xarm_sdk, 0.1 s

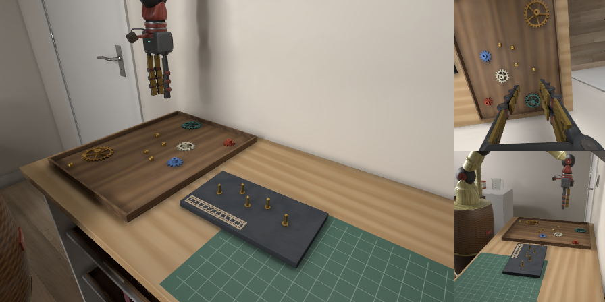R 661 222 1014, -2 0 -100, -16 99 0, 45. Camera 316 -639 1277, 51 72 -48, 82 -57 0
arm.set_servo_cartesian([660.8, 221.6, 1014.2, -179.9, -1.2, -170.8])
arm.set_gripper_position(292)

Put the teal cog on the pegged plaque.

arm.set_servo_cartesian([702.2, 233.6, 979.1, -179.9, -0.2, -168.3])
arm.set_gripper_position(204)
